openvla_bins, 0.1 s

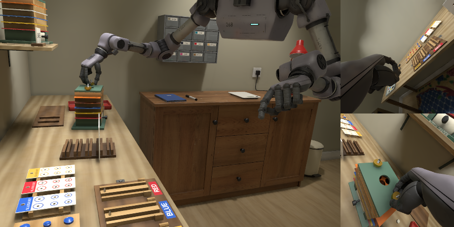R -379 -149 1293, -4 96 26, -76 14 -64, 19, tips 17 29 124, 22 62 124, 5 64 124, -12 42 56, -27 39 52. L 277 22 670, -15 95 -27, 80 28 52, 0, tips 32 -78 94, 26 -110 121, 5 -40 64, -11 -38 59, -27 -36 54. Base. Camera 396, 5 -97 -26

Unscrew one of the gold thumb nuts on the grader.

128 128 128 130 93 119 10 128 127 128 128 128 128 128 129 128 128 128 128 128 128 128 128 128 128 128 128 128 0 128 128 128 128 128 128 128 128 128 128 128 128 128 128 128 128 128 128
